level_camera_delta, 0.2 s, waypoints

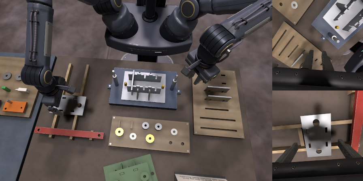R -320 732 279, 0 100 0, -9 0 -100, 108. L 213 633 329, 0 100 0, -52 0 85, 22. Base. Camera 801, -1 91 40, 100 2 0

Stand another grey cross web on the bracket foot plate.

R500500500 L549502491500519500500 B500500500
